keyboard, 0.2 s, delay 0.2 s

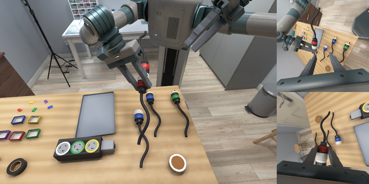R 7 362 398, 48 87 -12, -82 49 31, 44. L 185 237 469, -61 78 -13, 63 58 51, 54. Camera 587, -2 70 71, 100 3 0

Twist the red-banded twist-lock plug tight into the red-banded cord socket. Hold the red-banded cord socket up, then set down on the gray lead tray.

R> a40 f11 w2 k1 e5 j6 x10 L> d1 w1 k1 q1
